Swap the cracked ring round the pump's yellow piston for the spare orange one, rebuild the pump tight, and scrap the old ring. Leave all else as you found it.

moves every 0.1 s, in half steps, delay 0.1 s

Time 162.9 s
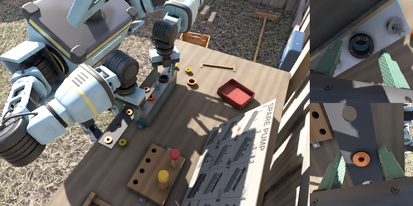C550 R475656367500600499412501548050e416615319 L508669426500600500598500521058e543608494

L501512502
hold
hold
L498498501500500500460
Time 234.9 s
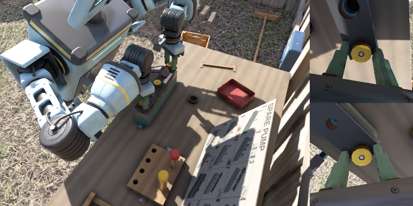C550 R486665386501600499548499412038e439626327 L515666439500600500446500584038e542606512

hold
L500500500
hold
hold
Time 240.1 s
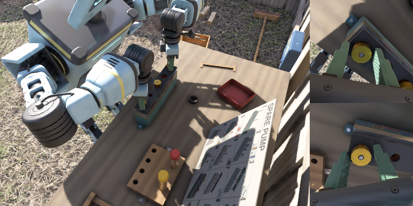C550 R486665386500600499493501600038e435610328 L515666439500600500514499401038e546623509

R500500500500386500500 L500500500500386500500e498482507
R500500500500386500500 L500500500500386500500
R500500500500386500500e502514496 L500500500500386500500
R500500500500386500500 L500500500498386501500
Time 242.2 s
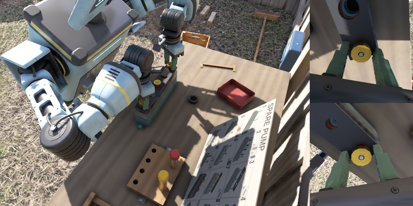C550 R486665386501600499548499412038e439627327 L515666439500600500447501585038e542606511

R500500500500500500462 L500500500500500500462
hold
hold
hold
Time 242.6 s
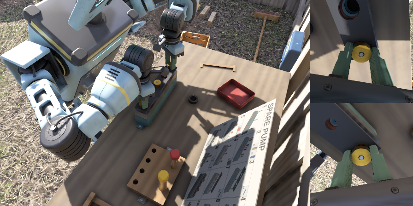C550 R486665386501600499548499412027e439627327 L515666439500600500447501585027e542606511

R500500500500522500500 L500502500500520500500
R500500500500564500500 L500502500500564500500e504506499
R500500500500598500500 L500502500500600500500
R500500500500612500500 L500502500500614500500
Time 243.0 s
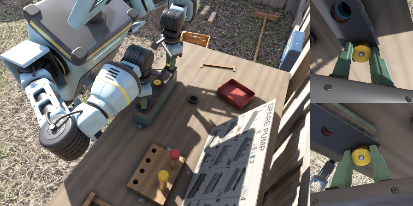C550 R486665386501600499519499402027e439626327 L515666439500600499475501597027e542607511

R500500500500614500500 L498502501500614500500e506520498
R500500500500614500500 L498500501500614500500
R500500500500614500500e497482502 L498500501500614500500
R500500500500614500500 L498500501500614500500
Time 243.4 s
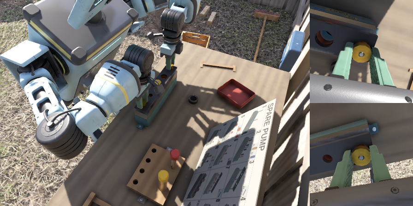C550 R486666386501600499440500420027e438623327 L515666439500600499555500583027e544611511

R500500500500614500500e494478502 L500500500500612500500e506516501
R500500500500614500500 L500500500500614500500
R500500500500614500500 L500500500500614500500
R500500500500614500500e494480502 L500500500500614500500e505516496
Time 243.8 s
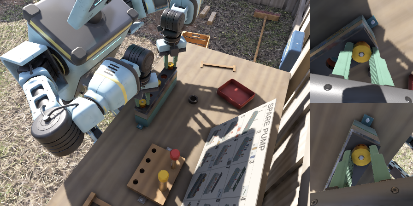C550 R486666386501600499400501491027e437619327 L515666439500600500599500515027e545615510

R500500500500614500500 L501500502500614500500
R500500500500614500500 L501500502500614500500
R500500500500614500500e495478504 L501500502499614498500e502514499
R500500500500614500500 L500500500499614498500
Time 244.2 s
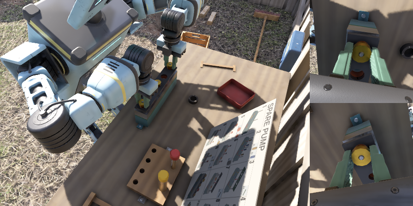C550 R486666386501600499427501568027e436615327 L515666439500600500577500437027e546619509

R500500500500614500500 L500500500499614498500
R500500500500612500500e494478505 L500500500499612498500e505512496
R500500500500612500500 L500500500499612498500
R500500500500614500500 L500500500499614498500
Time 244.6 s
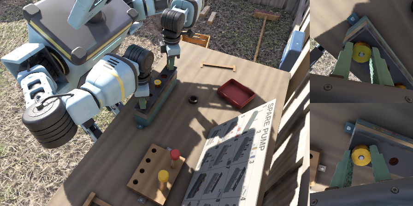C550 R486666386501600499501501600027e435611328 L515666439500600500505500400027e546622509

R500500500500614500500e496476508 L500500500500614500500e503516498
R500500500500614500500 L500500500500614500500
R500500500500614500500 L500500500499614498500e502512499
R500500500500614500500 L500500500500614500500
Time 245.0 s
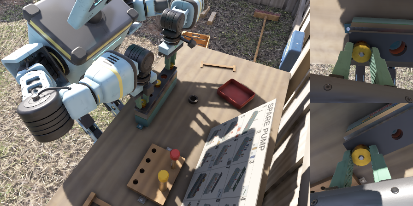C550 R486666386501600499575500566027e434606330 L515666440500600500429500429027e547626508

R500500500500614500500e493470510 L500500500500614500500
R500500500500614500500 L500500500500614500500
R500500500500592500500 L500500500500592500500e502510499
R500500500500548500500 L500500500500548500500
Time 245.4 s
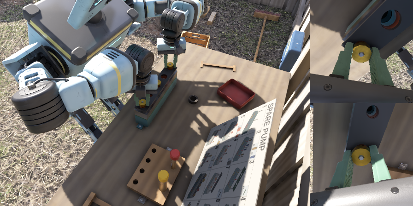C550 R486666386501600499599499489027e433600332 L515666440500600500400500504027e547629507

R500500500500514500500 L500500500500514500500
R500500500500502500500
hold
R500500500500500500511 L500500500500500500511
hold
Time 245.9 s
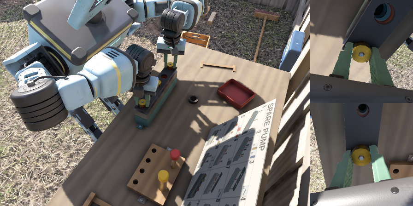C550 R486666386501600499597499477027e432599332 L515666440500600500401500517027e547630507

hold
hold
R500500500500478500500 L500500500500480500500
R500500500500436500500 L500500500500436500500
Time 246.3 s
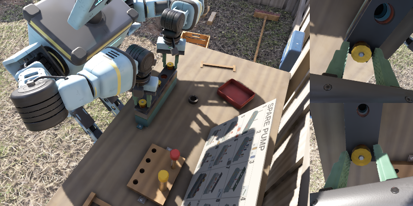C550 R486666386501600499597499477038e432599332 L515666440500600500401500517038e547630507

R500500500500402500500e504524489 L500500500500400500500e498486507
R500500500500388500500 L500500500500388500500
R500500500500386500500e504520492 L500500500500386500500
R500502500500386500500 L500500500498386501500
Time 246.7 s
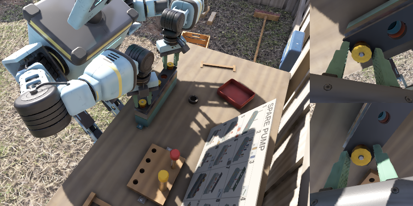C550 R486666386501600499593500538038e433603330 L515666440500600500410500456038e547627507

R500500500500386500500 L500500500498386501500e498482507
R500500500500386500500 L500500500500386500500
R500500500500386500500 L500500500500386500500
R500500500500386500500e504520495 L499500498501388502500e501484504
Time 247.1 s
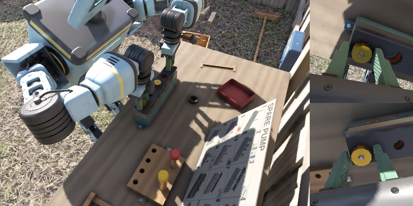C550 R486666386501600499534501594038e435608329 L515666440500600500473500404038e547624509

R500500500500386500500 L500500500501388502500
R500500500500388500500 L500500500500386500500
R500502500500388500500e505520496 L500500500500386500500e496482505
R500500500500386500500 L500500500500386500500
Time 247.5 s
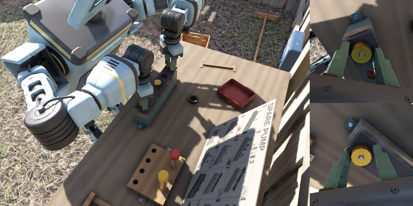C550 R485666386501600499453501588038e436613328 L515666439500600500553500415038e546621509

R500500500500386500500 L500500500500386500500
R500500500500386500500e503518498 L500500500500386500500e496482505
R500500500500386500500 L501500502500386500500
R500500500500386500500 L500500500500386500500
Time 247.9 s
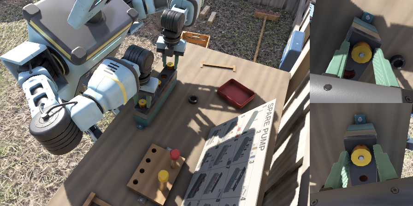C550 R486666386501600499403501524038e437617327 L515666439500600500598500483038e545617510

R500500500500386500500e504516499 L500500500500388500500e495482504
R500500500500386500500 L500500500500388500500
R500500500500388500500 L500500500500386500500
R500500500500388500500e506514501 L500500500500386500500e494480502
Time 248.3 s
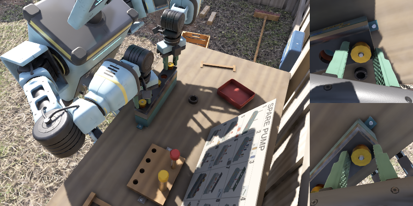C550 R486666386501600499417500444038e438621327 L515666439500600499579500561038e544614511

R500500500500386500500 L500500500500386500500
R500500500500386500500 L498500501500386500500
R500502500500386500500e506514501 L500500500500386500500e493480500
R500500500500386500500 L500500500500386500500
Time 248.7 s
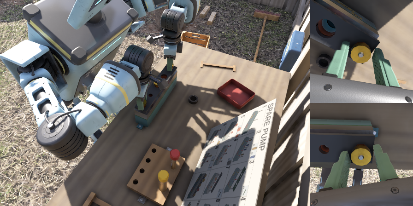C550 R485666386501600500486500401038e439625327 L515666440500600499507501600038e543610511

R500500500500408500500 L500500500500408500500
R500500500500452500500 L500500500500452500500
R500500500
hold
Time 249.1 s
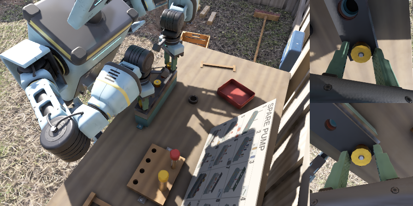C550 R486666386501600500547499412038e439628327 L515666439500600499447501585038e542607512

hold
R500500500500500500462 L500500500501500502462
hold
L500500500500500500500
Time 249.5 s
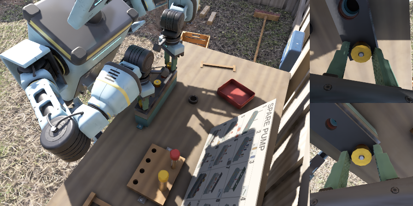C550 R485666386501600500548499412035e439628327 L515666440500600500447500585030e542607511

hold
R500500500500520500500 L500500500500522500500e499498498
R500500500500564500500 L500500500500566500500
R500500500500600500500e494480499 L500500500500600500500
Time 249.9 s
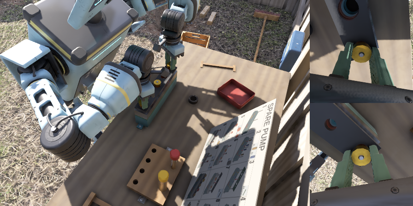C550 R486666386501600500543499410027e439627327 L515666439500600500452500587027e542607511

R500500500500612500500 L498500501500610500500
R500500500500614500500 L498500501500612500500e506514501
R500500500498614501500 L498500501500614500500
R500500500498614501500 L498500501500614500500
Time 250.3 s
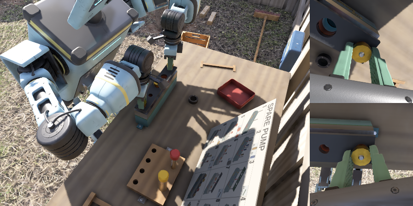C550 R486666386501600500467500405027e438624327 L515666439500600500526500597027e543611511

R500500500500614500500e497482502 L498500501498614501500
R500500500500614500500 L498500501498614501500
R500500500500614500500 L498500501500614500500e504514499
R500500500500614500500 L500500503500614500500
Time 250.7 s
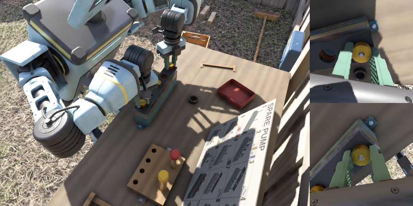C550 R486666386501600499408501461027e438620327 L515666439500600500589500545027e545615510

R500500500500614500500e493478500 L500500503498614501500
R500500500500614500500 L501500502498614501500e502514499
R500500500500614500500 L501500502500614500500
R500500500500614500500 L501500502500614500500
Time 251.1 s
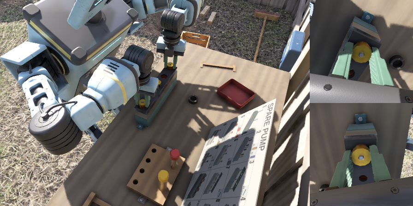C550 R486666386501600499409501542027e436616327 L515666439500600500593500464027e546618510

R500500500500614500500e495480504 L501500502500614500500
R500500500500614500500 L501500502500614500500e502514496
R500500500500614500500 L501500502500614500500
R500500500500612500500 L501500502499614498500
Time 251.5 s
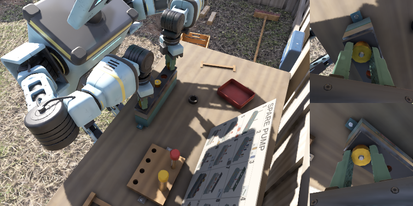C550 R486666386501600499471501596027e436612328 L515667439500600500535500406027e546622509

R500500500500612500500e494478505 L503500500499614498500e503512498
R500500500500614500500 L503500500500612500500
R500500500500614500500e492474506 L502500499500612500500
R500500500500614500500 L502500499499614498500
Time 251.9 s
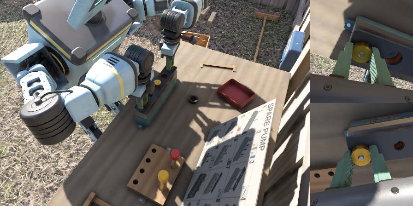C550 R486666386501600499551501586027e435608329 L515667440500600500454500411027e547625508

R500500500500614500500 L502500499499614498500e502512499
R500500500500614500500 L502500499500614500500
R500500500500614500500 L502500499500614500500
R500500500500592500500e492476509 L502500499499592498500e502510499
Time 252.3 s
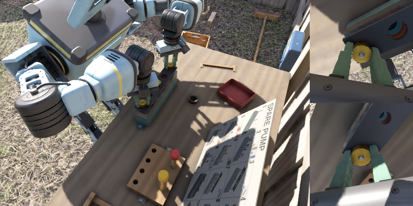C550 R486666386500600499598500519027e433602331 L515667440500600500403500474027e547628507

R500500500500548500500 L502500499500550500500
hold
R500500500500502500500
hold
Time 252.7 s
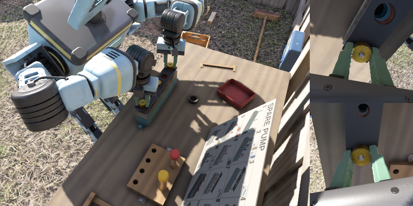C550 R486666386500600499597500477027e433599332 L515667440500600500402500517027e547630507

hold
R500500500500500500511 L500500500500498500511
hold
hold
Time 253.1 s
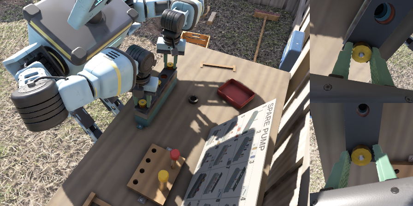C550 R486666386500600499597500477038e433599332 L515667440500600500401500517035e547630507

hold
R500500500500478500500 L500500500500480500500
R500500500500436500500 L500500500500436500500
R500500500500402500500 L500500500500400500500e498484504
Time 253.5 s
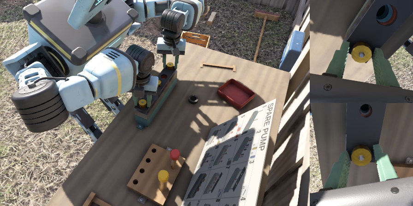C550 R486666386500600499599500489038e433600332 L515667440500600500400500505038e547630507

R500500500502388499500 L500500500500388500500
R500500500500386500500 L500500500498386501500
R500502500500386500500e505522494 L500500500498386501500e498486507
R500500500500386500500 L500500500500386500500
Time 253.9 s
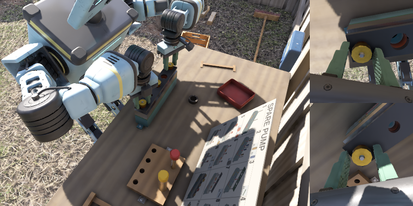C550 R485666386500600499576500564038e434605330 L515667440500600499428499430038e547627508

R500500500500386500500 L500500500500386500500
R500500500500386500500e505520494 L499500498500386500500e495482504
R500500500500386500500 L500500500501388502500
R500500500500386500500 L500500500500388500500
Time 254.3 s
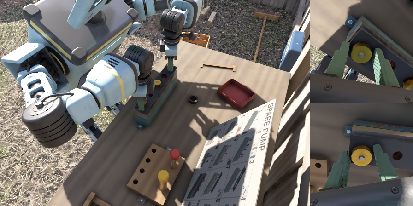C550 R486666386501600499503501600038e435610328 L515667439500600500504500400038e547624509

R500502500500388500500e504520495 L500500500500386500500e496484505
R500500500500388500500 L500500500498386501500
R500498500500386500500 L500500500498386501500
R500500500500386500500e505518496 L500500500500386500500e495482504
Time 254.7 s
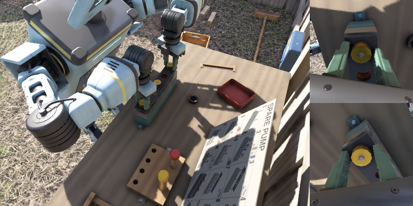C550 R485666386501600499428501569038e436614328 L515667439500600499576500436038e546620510

R500502500500386500500 L500500500500386500500
R500500500500386500500 L500500500500386500500
R500500500500386500500e504516499 L500500500501386502500e496482505
R500500500500386500500 L500500500501386502500
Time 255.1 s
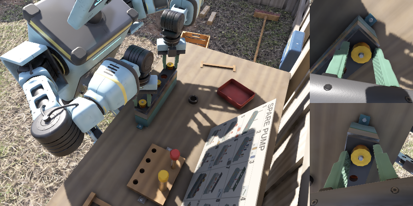C550 R485666386501600499400501493038e437619327 L515667439500600499599500514038e545617510

R500500500500386500500 L500498500500388500500
R500500500500388500500e506516501 L500500500500388500500e495480506
R500500500500388500500 L500500500500386500500
R500500500500386500500 L500500500500386500500
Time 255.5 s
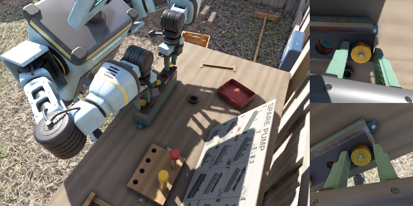C550 R486666386501600499438500421038e438622327 L515667439500600499556501583038e544613511

R500500500498386501500e506514501 L498500501500386500500
R501500502498386501500 L500500500500386500500
R500500500500386500500 L500500500500386500500e492478499
R500502500500408500500 L500500500501408502500
